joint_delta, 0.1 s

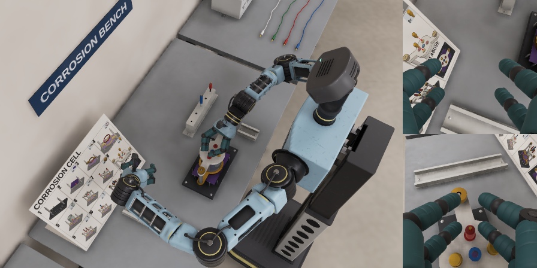R joints 49 22 -72 120 50 -52 98, 353 159 1055, 15 81 -57, 98 -18 0, 18, tips 19 -17 131, 19 17 131, -19 17 131, -19 -17 131. L joints 70 80 -74 87 -55 66 -158, 512 363 1070, 29 -60 -74, -90 -43 0, 59, tips 19 38 131, 19 -38 131, -19 -38 131, -19 37 131. Torso joints 784. Base. Camera 49 750 2329, 25 -43 -87, -84 -54 3

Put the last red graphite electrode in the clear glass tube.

R505522528532492471538504t500498500i500502500m500502500r500499500 L500500500501500500501501t500500500i500500500m500499500r500500500 B500500500
